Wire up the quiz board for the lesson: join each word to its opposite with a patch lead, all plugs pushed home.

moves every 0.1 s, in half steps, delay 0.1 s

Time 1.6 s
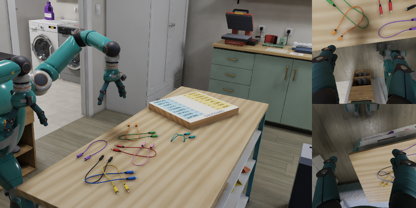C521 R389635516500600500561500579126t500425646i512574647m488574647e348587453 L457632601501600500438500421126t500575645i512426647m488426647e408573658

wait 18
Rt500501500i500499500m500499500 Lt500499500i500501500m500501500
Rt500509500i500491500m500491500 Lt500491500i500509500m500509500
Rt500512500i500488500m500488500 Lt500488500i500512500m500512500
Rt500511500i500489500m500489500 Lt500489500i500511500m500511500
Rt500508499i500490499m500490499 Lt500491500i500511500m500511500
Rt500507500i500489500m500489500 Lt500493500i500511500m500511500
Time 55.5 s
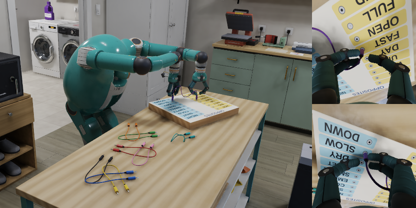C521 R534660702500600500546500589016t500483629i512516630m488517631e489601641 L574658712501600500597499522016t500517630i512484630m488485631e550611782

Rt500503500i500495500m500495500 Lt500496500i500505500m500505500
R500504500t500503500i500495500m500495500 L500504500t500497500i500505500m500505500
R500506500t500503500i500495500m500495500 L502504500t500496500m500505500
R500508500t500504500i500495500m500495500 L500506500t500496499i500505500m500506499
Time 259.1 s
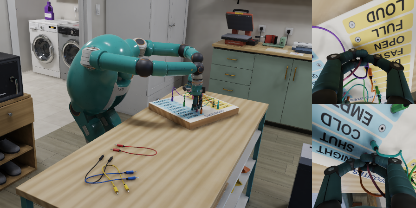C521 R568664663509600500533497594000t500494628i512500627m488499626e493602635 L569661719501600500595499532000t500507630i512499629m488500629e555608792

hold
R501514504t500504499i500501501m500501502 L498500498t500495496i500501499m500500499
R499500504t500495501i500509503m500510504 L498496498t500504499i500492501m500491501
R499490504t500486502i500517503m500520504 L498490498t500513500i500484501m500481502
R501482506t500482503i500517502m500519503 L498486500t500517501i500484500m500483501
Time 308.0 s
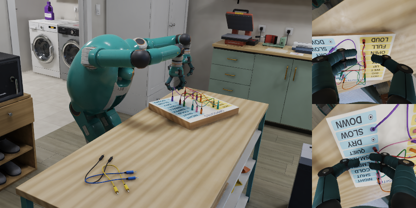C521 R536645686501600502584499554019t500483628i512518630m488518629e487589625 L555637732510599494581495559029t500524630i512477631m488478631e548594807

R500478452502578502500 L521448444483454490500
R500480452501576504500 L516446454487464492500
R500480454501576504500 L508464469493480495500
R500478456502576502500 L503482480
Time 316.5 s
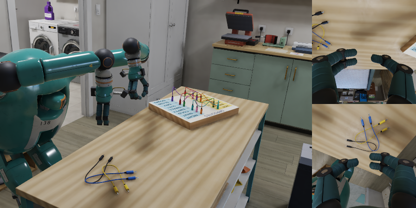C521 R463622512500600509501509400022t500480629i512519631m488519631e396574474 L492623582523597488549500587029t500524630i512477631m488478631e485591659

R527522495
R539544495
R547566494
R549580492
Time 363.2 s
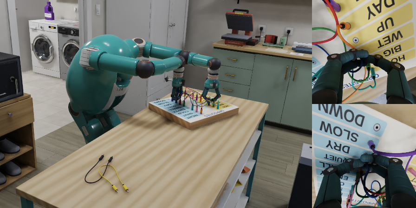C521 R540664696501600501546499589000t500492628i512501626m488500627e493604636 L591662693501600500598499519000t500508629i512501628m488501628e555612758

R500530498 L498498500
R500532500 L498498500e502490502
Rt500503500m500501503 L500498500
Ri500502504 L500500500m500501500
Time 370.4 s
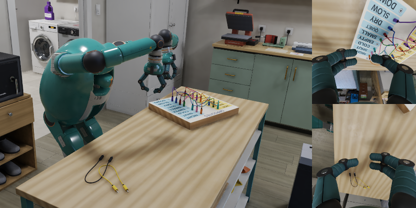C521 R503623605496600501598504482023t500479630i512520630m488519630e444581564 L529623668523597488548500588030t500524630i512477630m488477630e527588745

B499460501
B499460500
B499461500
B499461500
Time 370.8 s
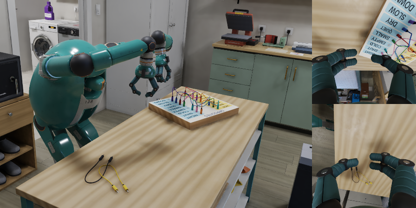C521 R493623588496600501598504483023t500479630i512520630m488519630e435581549 L519623651523597488548500588030t500524630i512477630m488477630e518588730

B499461500
B499462500
B499463500
B499464501
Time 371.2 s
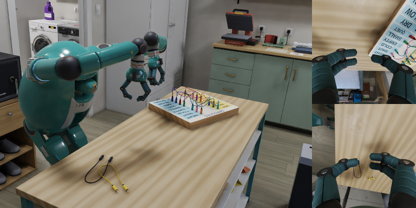C521 R485623575496600501598504483023t500479630i512520630m488519630e427581534 L512623638523597488548500588030t500524630i512477630m488477630e510588716

B499466501
B499468500
B499469500
B499470500
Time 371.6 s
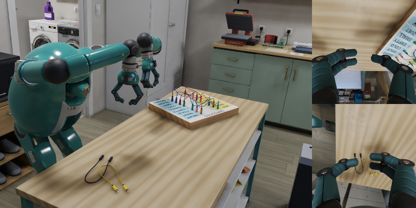C521 R477623561496600501598504483023t500479630i512520630m488519630e419581521 L503623624523597488548500588030t500524630i512477630m488477630e502588703

B499472500
B499475500
B499477500
B499479500
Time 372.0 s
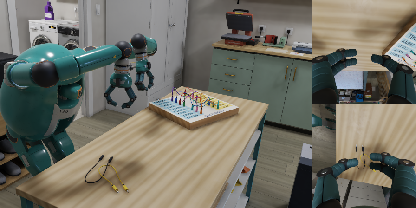C521 R472623552496600501598504483023t500479630i512520630m488519630e413581511 L498623614523597488548499588030t500524630i512477630m488477630e496588692

B499481500
B500484500
B500487500
B500490500
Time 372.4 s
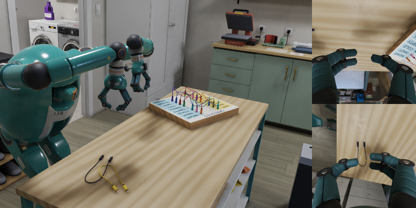C521 R467623544496600501598504483023t500479630i512520630m488519630e408581504 L493623607523597488548499588030t500524630i512477630m488477630e491588685

B500492500
B500494500
hold
hold
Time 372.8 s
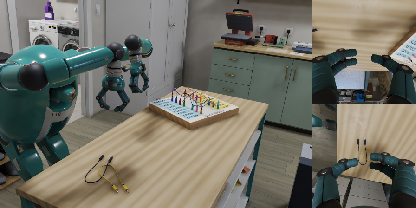C521 R465623541496600501598504483023t500479630i512520630m488519630e407581500 L492623604523597488548500588030t500524630i512477630m488477630e489588682

hold
R500516500
R498538498
R496564497
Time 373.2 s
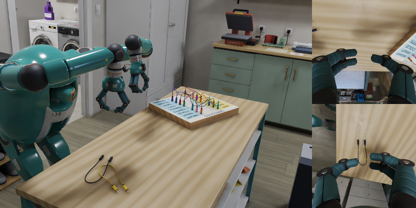C521 R466625541496600501598504483023t500479630i512520630m488519630e407581500 L492623604523597488548500588030t500524630i512477630m488477630e489588682

R496584497
R498594498
R498596498
R498596498e499540494
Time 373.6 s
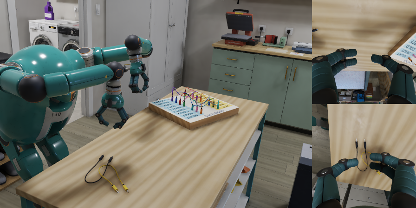C521 R465643541496600501598504483023t500479630i512520630m488519630e406590497 L492623604523597488548500588030t500524630i512477630m488477630e489588682

R498596498
R500588500
R498582500
R500556498
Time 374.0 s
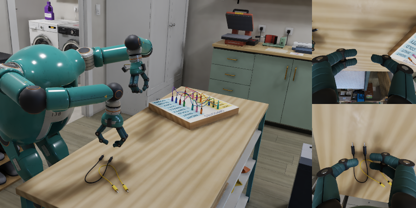C521 R465663541496600501598505483023t500479630i512520630m488519630e406600496 L492623604523597488548500588030t500524630i512477630m488477630e489587682

R500536500
R500516500
hold
hold
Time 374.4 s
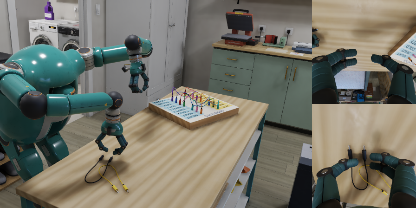C521 R465670540496600501598504483023t500479630i512520630m488519630e406604496 L492623604523597488548500588030t500524630i512477630m488477630e489587682

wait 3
R500514498
R500530498
R500532498
R500526498
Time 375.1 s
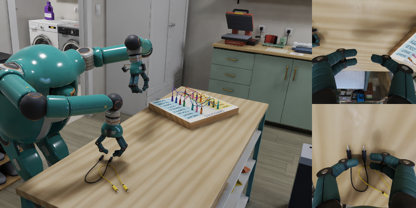C521 R465673540496600501598504483023t500479630i512520630m488519630e406606497 L492623604523597488548500588030t500524630i512477630m488477630e489587682

R500518500
R500516500
R500514500
R500514500
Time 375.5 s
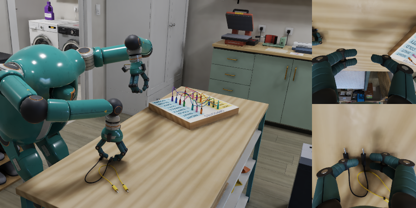C521 R465677540496600501598504483023t500479630i512520630m488519630e406609497 L492623604523597488548500588030t500524630i512477630m488477630e489587682

hold
R498508500
hold
hold
R498504500498500500500t500505500i500495500m500495500
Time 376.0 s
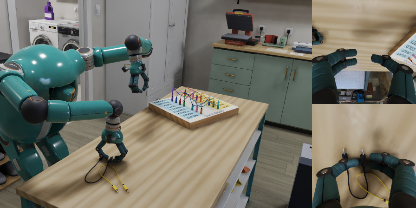C521 R465679540496600501598505483023t500480629i512520630m488519630e406609497 L492623604523597488548500588030t500524630i512477630m488477630e489587682

R498502500
Ri500495500
Rt500503500i500495500m500495500
Ri500495500m500495500
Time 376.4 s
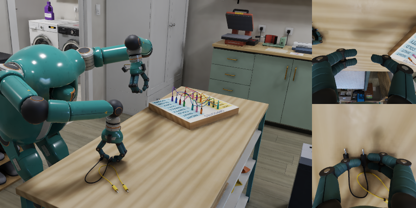C521 R465679540495600500598505483013t500485629i512515630m488515630e406609497 L492623604523597488548500588030t500524630i512477630m488477630e489588682

Rt500503500i500495500m500495500
Rt500503500i500495500m500495500
Rt500503500i500495500m500495500
Rt500499500i500499500m500499500
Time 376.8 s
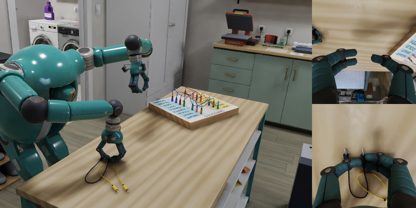C521 R465679540496600500598504483006t500487629i512510631m488510631e406609497 L492623604523597488548500588030t500524630i512477630m488477630e489587682

Rt500506496i500496497m500496497
Rt500512492i500491494m500491494
R500500500t500515490i500489493m500489493
R500494500
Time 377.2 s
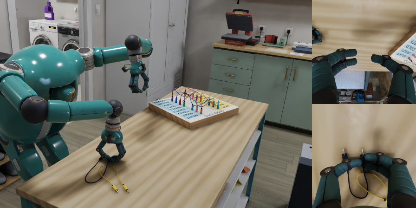C521 R465679540496600500598504483006t500487629i512510630m488510630e406609497 L492623604523597488548500588030t500524630i512477630m488477630e489587682

R500486500t500516490i500487493m500487493
R500470500503496496500t500516489e493478491
R498456498505492493500
R498440488506490489500m500487492
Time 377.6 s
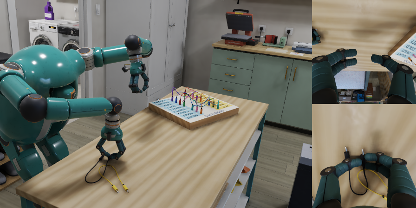C521 R465676540497600501599504484006t500487630i512510631m488510631e406607496 L492623604523597488548500588030t500524630i512477630m488477630e489588682

R497430479506488485500
R496426469506486483500
R495424463506484483500
R495422459507482481500
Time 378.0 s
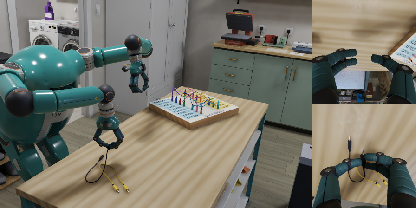C521 R464659535509599506599492494006t500487630i512510631m488510631e398600490 L492623604523597488548500588030t500524630i512477630m488477630e489588682

R494418457507482479500e439464474
R494416455505482478500e435464475
R494412457505480476500e436468479
R493414463505480474500
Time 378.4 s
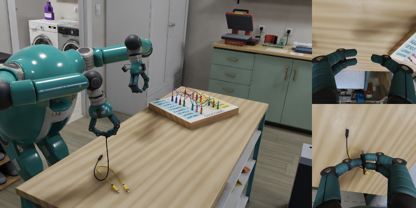C521 R463641525524596513597475507006t500487630i512510631m488510631e384593484 L492623604523597488548500588030t500524630i512477630m488477630e489587682

R496408467504480472500
R495410475503480474500
R496408483504480472500
R497410492502480472500
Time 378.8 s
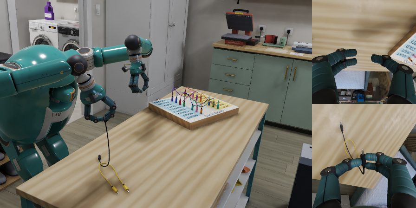C521 R463621519540589521587456520006t500487630i512510631m488510631e372588482 L492623604523597488548500588030t500524630i512477630m488477630e489588682

R498410498500482472500
R500412500500482470500e470482500
R498416500500484470500e469478502
R498420498498484471500
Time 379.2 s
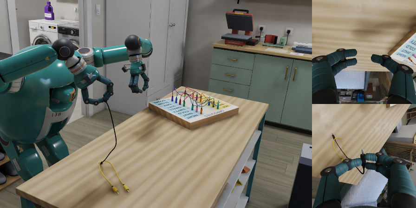C521 R463601519556578528572438531006t500487630i512510631m488510631e365584481 L492623604523597488548500588030t500524630i512477630m488477630e489588682

R498422500497486473500
R500426500497488473500
R500434500497488475500
R498440498497488477500
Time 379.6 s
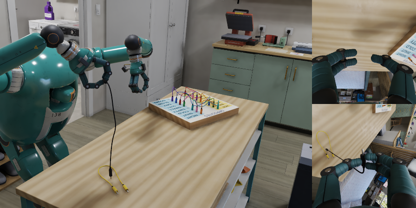C521 R463584519567566532554426539006t500487630i512510631m488510631e360582481 L492623604523597488548500588030t500524630i512477630m488477630e489588682

R498446498497490477500
R500454500496494481500
R500462500496494483500
R500472500498496488500
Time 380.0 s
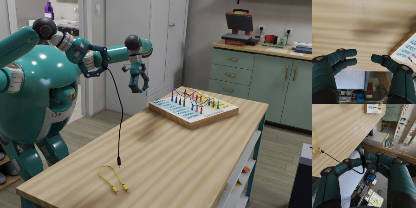C521 R462574518574557535541420544006t500487630i512510631m488510631e358581481 L492623604523597488548500588030t500524630i512477630m488477630e490588682

R500486500499498494500
R500494500501498496500
hold
R500500500
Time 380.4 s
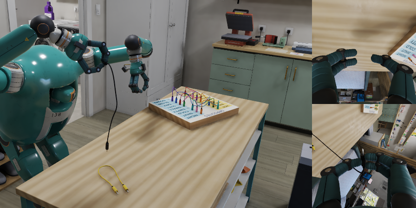C521 R463570518577553537535418545006t500487630i512510631m488510631e358581481 L492623604523597488548500588030t500524630i512477630m488477630e489588682

hold
hold
hold
hold
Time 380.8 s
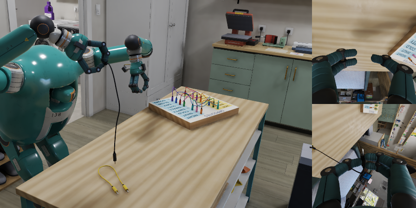C521 R463570518577553537535418545006t500487630i512510631m488510631e358581481 L492623604523597488548500588030t500524630i512477630m488477630e490588682

hold
hold
hold
hold
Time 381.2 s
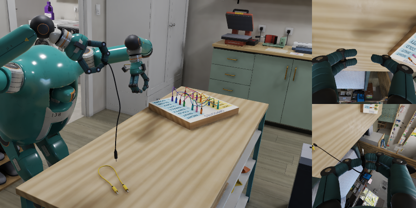C521 R463570518577553537535418545006t500487630i512510631m488510631e358581481 L492623604523597488548500588030t500524630i512477630m488477630e489588682

hold
hold
hold
hold
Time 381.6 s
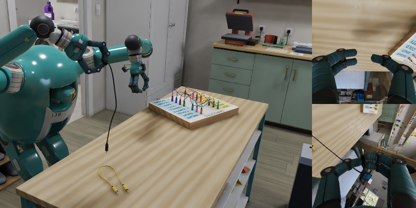C521 R463570518577553537535418545006t500487630i512510631m488510631e358581481 L492623604523597488548500588030t500524630i512477630m488477630e489588682

hold
hold
hold
hold
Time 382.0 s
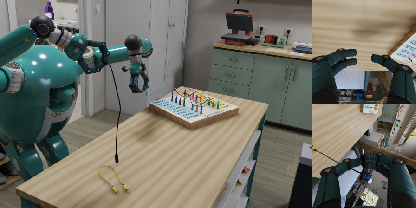C521 R463570518577553537535418545006t500487630i512510631m488510631e358581481 L492623604523597488548500588030t500524630i512477630m488477630e489588682

hold
Rt500516487i500488493
hold
hold
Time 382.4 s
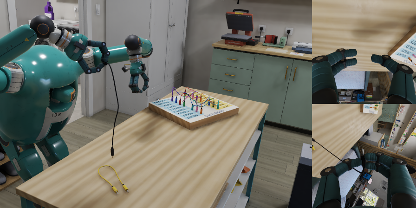C521 R463570518577553537535418545006t500487630i512509631m488510631e358581481 L492623604523597488548500588030t500524630i512477630m488477630e489588682

hold
hold
hold
hold
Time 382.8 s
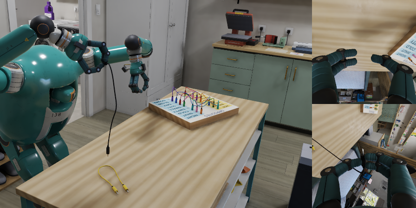C521 R463570518577553537535418545006t500487630i512510631m488510631e358581481 L492623604523597488548500588030t500524630i512477630m488477630e489588682

hold
hold
hold
hold
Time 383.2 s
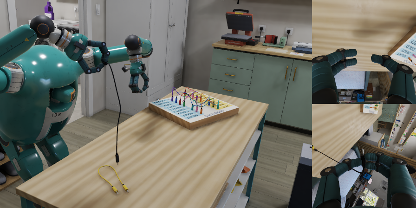C521 R463570518577553537535418545006t500487630i512510631m488510631e358581481 L492623604523597488548500588030t500524630i512477630m488477630e489588682

hold
hold
hold
hold
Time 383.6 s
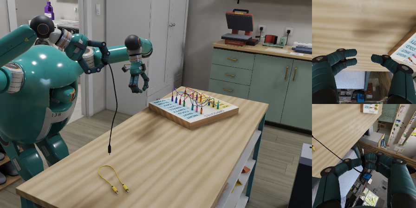C521 R463570518577553537535418545006t500487630i512510631m488510631e358581481 L492623604523597488548500588030t500524630i512477630m488477630e489588682

B500501500
B500503500
B500506500
B499509500
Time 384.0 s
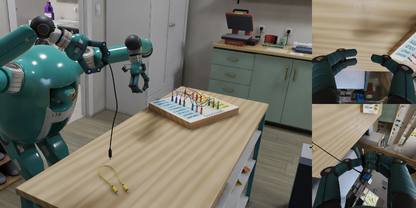C521 R463570519577553537535418545006t500487630i512510631m488510631e358581482 L492623605523597488548500588030t500524630i512477630m488477630e490588682

B499511500
B499514500
B499517500
B499519500
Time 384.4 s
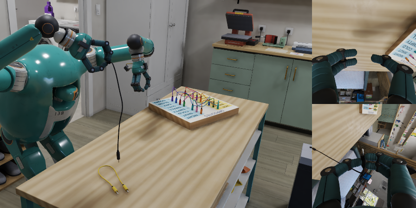C521 R465570524577553537535418545006t500487630i512510631m488510631e360581486 L494623610523597488548499588030t500524630i512477630m488477630e492588687

B498521500
B498523500
B498525500
B498527500
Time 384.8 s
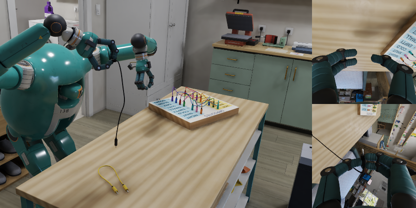C521 R469570533577553537535418545006t500487630i512510631m488510631e363581494 L498623618523597488548500588030t500524630i512477630m488477630e495588695

B498529499
B498531499
B498533500
B498534500
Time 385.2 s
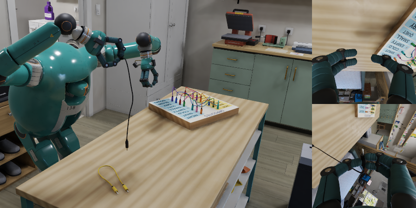C521 R474570544577553537535418545006t500487630i512510631m488510631e369581506 L504623630523597488548500588030t500524630i512477630m488477630e501588706

B498535500
B497537500
B497537500
B497538500
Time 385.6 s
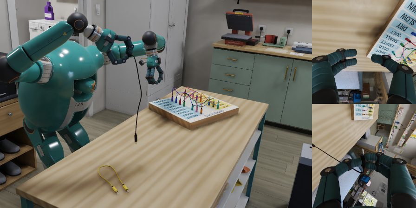C521 R480570556577553537535418545006t500487630i512510631m488510631e375581520 L509623642523597488548500588030t500524630i512477630m488477630e507588720

B497539500
B497540500
B498540499
B498540499
